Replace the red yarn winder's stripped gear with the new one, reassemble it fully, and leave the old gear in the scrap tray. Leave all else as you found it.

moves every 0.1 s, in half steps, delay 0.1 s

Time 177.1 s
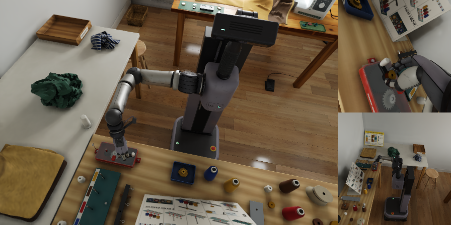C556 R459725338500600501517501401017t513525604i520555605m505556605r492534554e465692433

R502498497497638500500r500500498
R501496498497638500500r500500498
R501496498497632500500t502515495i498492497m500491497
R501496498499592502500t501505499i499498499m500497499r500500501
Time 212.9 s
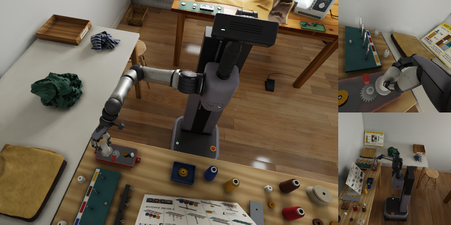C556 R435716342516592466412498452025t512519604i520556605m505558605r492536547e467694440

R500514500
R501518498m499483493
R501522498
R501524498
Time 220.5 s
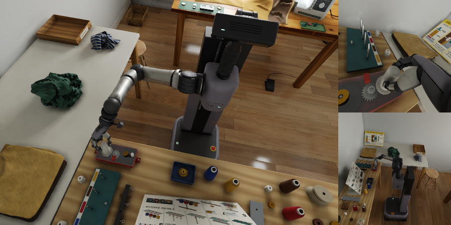C556 R436717343520591463413500451028t513518604i520559605m505560605r492534555e467695442

Rt500504499
Rt500504499r500500497
Ri500498500
Rr500501498
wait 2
R503496500
R503494500
R503492500
R503490500
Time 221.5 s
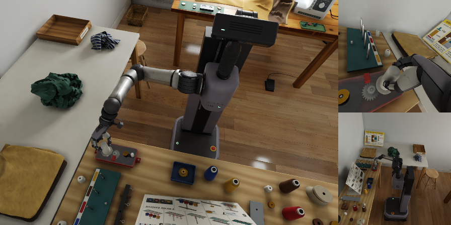C556 R436717343520591463413500451028t513518604i520559605m505560605r492535552e467695442

R502488501
R502490501
R502492501
hold
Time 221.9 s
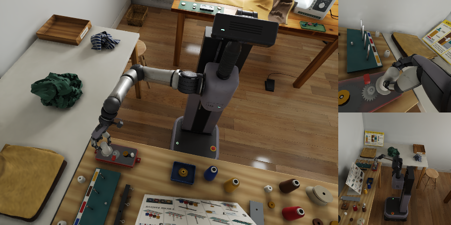C556 R436716343520591463413500451028t513519604i520558605m505560605r492535552e467695441

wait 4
R502496501
hold
hold
Rt500502500m500498500
Rt500501500i499500500m500501500
Rt500498500i500502500m500502500
R503496500t500497500i500503500m500503500
R503484500t500496500i500504500m500504500
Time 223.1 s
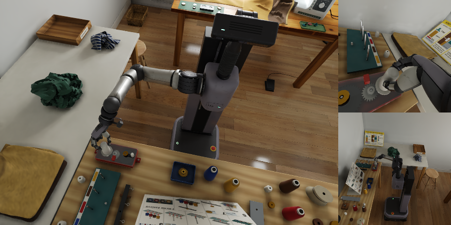C556 R436715343520591463413500451030t513518604i520559605m505561606r492535552e467695441

R503470500t500496500i500505500m500504500r500500501
R503454500i500504500r500499502
R502444501t500497500i500504500m500503500r500499503
R501436511t500489500i500511500m500510500
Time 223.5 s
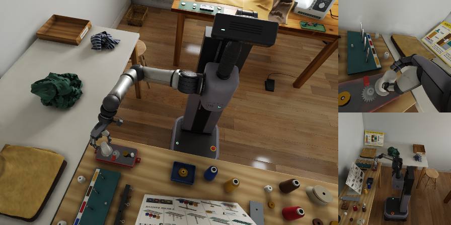C556 R436711343520591463413500451038t513514604i520564605m506565606r492534552e467695440

R500430526t500482500i500518500m500518500r500500502
R499424550t500479499i500519500m500521500
R498422572m500515499
R497426589i500507499
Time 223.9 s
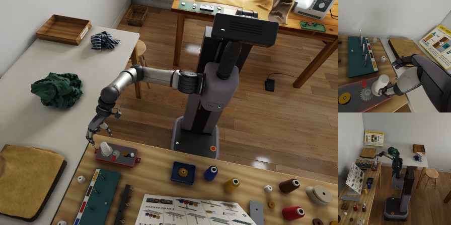C556 R435699347520591463413500451073t512497605i520582606m506582606r492534555e467694440

R498432594
R497440589
R498450577
R498464562
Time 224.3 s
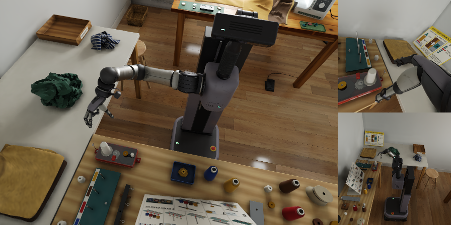C556 R435687362520591463413499452081t512490603i520588605m506590605r492534555e468697444

R500478546
R500488526
R501494511
hold
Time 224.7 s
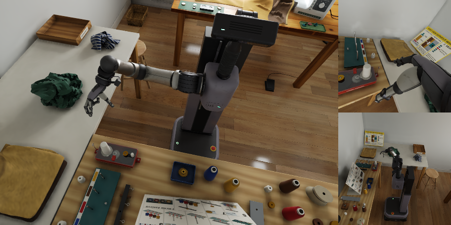C556 R434683372520591463413500451081t512490603i520588605m506590605r492534555e469698446

hold
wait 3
R501500496
hold
hold
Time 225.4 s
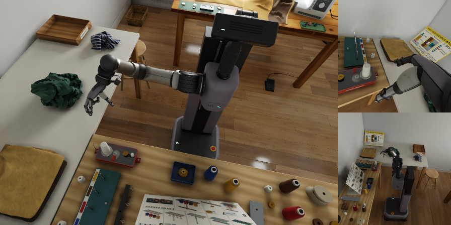C556 R434682372520591463413500451081t512490603i520588605m506590605r492534555e469698446

hold
hold
hold
hold
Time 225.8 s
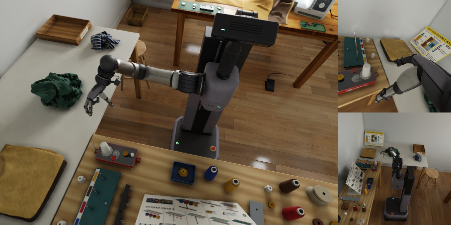C556 R434683372520591463413500451081t512490603i520588605m506590605r492534555e469698446

hold
hold
hold
hold
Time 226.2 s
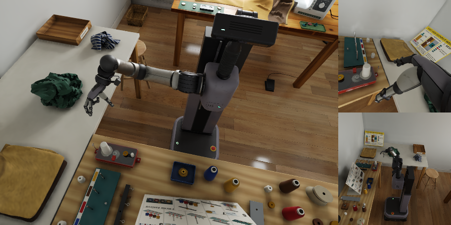C556 R434683372520591463413500451081t512490603i520588605m506590605r492534555e469698446

done
